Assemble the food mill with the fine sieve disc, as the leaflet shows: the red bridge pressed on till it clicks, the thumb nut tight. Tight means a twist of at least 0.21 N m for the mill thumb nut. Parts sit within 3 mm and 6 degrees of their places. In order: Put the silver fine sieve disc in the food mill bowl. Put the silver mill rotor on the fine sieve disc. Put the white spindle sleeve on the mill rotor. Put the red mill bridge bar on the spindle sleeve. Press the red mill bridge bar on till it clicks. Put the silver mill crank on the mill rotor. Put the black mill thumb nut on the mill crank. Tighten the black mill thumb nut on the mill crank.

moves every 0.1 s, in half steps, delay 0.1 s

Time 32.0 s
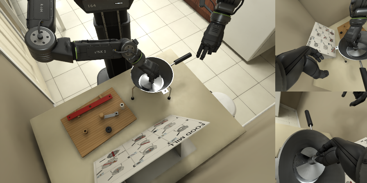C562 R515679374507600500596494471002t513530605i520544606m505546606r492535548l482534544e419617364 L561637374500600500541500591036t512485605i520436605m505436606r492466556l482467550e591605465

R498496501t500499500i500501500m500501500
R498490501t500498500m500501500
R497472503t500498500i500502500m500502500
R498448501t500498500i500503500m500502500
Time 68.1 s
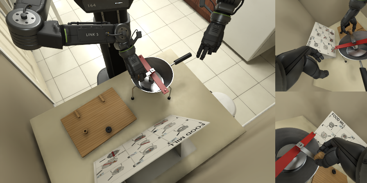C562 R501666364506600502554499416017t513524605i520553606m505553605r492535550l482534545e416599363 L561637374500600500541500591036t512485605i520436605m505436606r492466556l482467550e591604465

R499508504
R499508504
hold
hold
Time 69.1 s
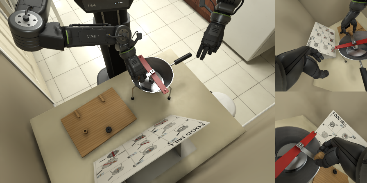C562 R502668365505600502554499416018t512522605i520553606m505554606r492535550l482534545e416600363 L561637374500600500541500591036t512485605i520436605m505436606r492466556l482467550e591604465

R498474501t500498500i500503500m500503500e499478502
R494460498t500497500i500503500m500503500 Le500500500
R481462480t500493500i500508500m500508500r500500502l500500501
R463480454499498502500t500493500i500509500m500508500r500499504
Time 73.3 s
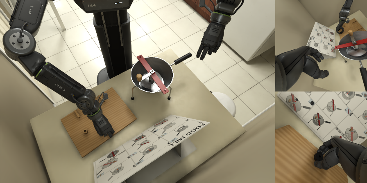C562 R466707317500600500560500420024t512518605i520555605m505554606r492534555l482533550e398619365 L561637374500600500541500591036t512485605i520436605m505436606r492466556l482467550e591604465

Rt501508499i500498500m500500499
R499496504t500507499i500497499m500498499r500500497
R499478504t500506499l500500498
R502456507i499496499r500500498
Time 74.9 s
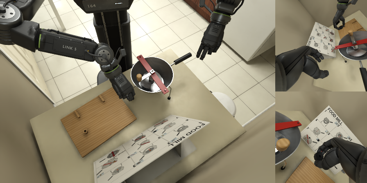C562 R492664346500600499567499426022t512520604i521555606m505555605r492536549l482535544e405592363 L561637374500600500541500591036t512485605i520436605m505436606r492466556l482467550e591605465

R589464606502492501500
R590478608500492500500
R588490608500492500500
R583500602500492500500e600508514
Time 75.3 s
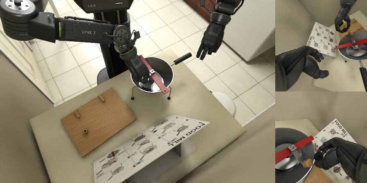C562 R505660361500600500570500429022t512520604i521555606m505555605r492536549l482535544e416590364 L561637374500600500541500591036t512485605i520436605m505436606r492466556l482467550e591605465

R567516581
R546530557e560534509
R522528531501498498500
R508516515t501505499i499496499m500498499
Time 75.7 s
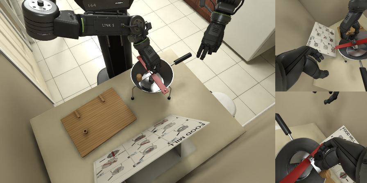C562 R516663373499600500572500431022t512520604i521555606m505555605r492536549l482535544e431594366 L561637374500600500541500591036t512485605i520436605m505436606r492466556l482467550e591604465

R500506506l501499500
Rt501506499r500500501
Rl500499501
hold
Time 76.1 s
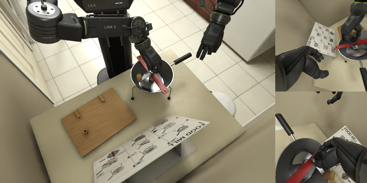C562 R516664374500600500572500431022t513520604i520555606m505555605r492536549l482534544e431595366 L561637374500600500541500591036t512485605i520436605m505436606r492466556l482467550e591604465

hold
R496498501502500499500
R494502500
R494508500
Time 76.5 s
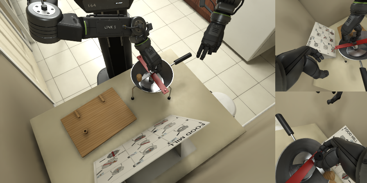C562 R516664374500600501572500431022t513520604i520555606m505555605r492536550l482534545e431595365 L561637374500600500541500591036t512485605i520436605m505436606r492466556l482467550e591604465

R495514503
R497518503e499526498
R498516501e497528497
R498510501
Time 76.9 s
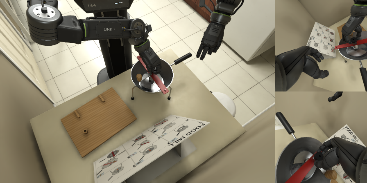C562 R516666374500600501572500431022t513520604i520555606m505555605r492536550l482534545e430597365 L561637374500600500541500591036t512485605i520436605m505436606r492466556l482467550e591604465

R498506501
hold
hold
Rt500505499i499497499m500499500 Lt500499500m500501500
Rt500502500i500499500 Li500501500
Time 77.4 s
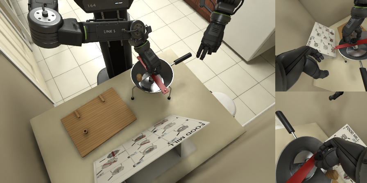C562 R516667374501600501572500431023t512519604i520555606m505555605r492536550l482534545e430600365 L561637374500600500541500591035t512484605i520436605m505436606r492466556l482467550e591605465

R498498501t500499500i500501500m500501500
Rt500499500i500502500m500501500
Rt500498500i500502500m500502500
Ri500502500m500502500
hold
Ri500503500m500503500r500500501l500500501
Rt501502500l500500502
Rr500500502l500500502
R498492501l500500502
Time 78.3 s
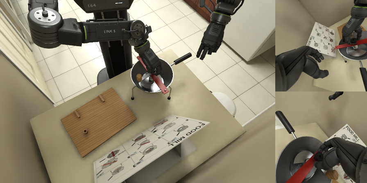C562 R516667374500600501572500431029t512518604i520560606m505559605r492536551l482534547e430600365 L561637374500600500541500591034t512484605i520437605m505437606r492466556l482467550e591605465

R498470501t500501500
R498448501501502498500r499500502l500500501
R488434497506508487500t500501500
R477434492509518476500
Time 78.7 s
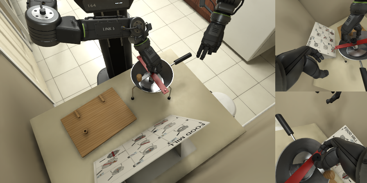C562 R516661374502600502571500430028t513519605i520560606m505560605r491535553l481534548e428597365 L561637374500600500541500591034t512484605i520437605m505437606r492466556l482467550e591605465

R461448485514524464500r500499501l501500501e419504486
R447466475517528461500
R438484470520528460500
R433496467522528460500r500499501l500499501
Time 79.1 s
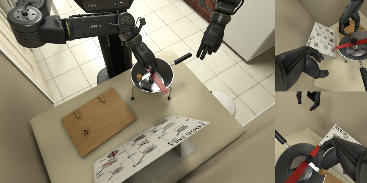C562 R511655371519598507562493422028t513519605i520560606m505560605r491535554l482534549e418597363 L561637374500600500541500591034t512484605i520437605m505437606r492466556l482467550e591604465

R433500467523528461500
R431502466525528461500
R431504466527526464500e388552521
R431504466527526464500e392548528
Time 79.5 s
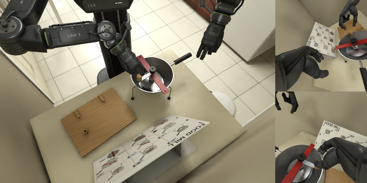C562 R501654366541590515548492412028t513519605i520560606m505560605r491534555l482533550e400606363 L561637374500600500541500591034t512484605i520437605m505437606r492466556l482467550e591604465

R433506467527524464500e399544534
R438504470526522466500
R454504479519516476500
hold
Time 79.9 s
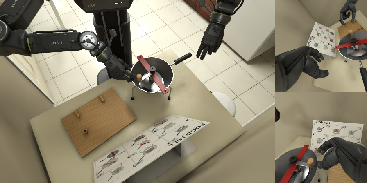C562 R492655360560577520535498406028t513519605i520560606m505560605r491534555l482533550e384613368 L561637374500600500541500591034t512484605i520437605m505437606r492466556l482467550e591605465

hold
hold
hold
hold
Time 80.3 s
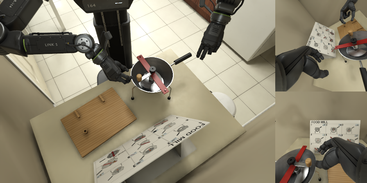C562 R490655359563575521532500405028t513519605i520560606m505560605r491534555l482533550e379615370 L561637374500600500541500591034t512484605i520437605m505437606r492466556l482467550e591605465

L496498501
R496498501501500498500 L496498499 B500499502
R494498500 L495498496500502500500 B500499504
R492498498500502500500 L494498492 B500498506
R490498497500504500500 L491498487500504500500 B499497508
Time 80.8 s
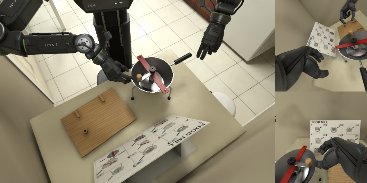C562 R490655359563574522533500406028t513519605i520560606m505560605r491534555l482533550e379615370 L561637374500600500540500592034t512484605i520437605m505437606r492466556l482467550e591604466

R488498497500506500500 L490498485498506499500 B499497510
R487498496500506500500 L488498482498506499500 B499496512
R485498496500506500500 L488498478498506499500 B499496514
R483500493500508500500 L487500473500508500500 B499495516
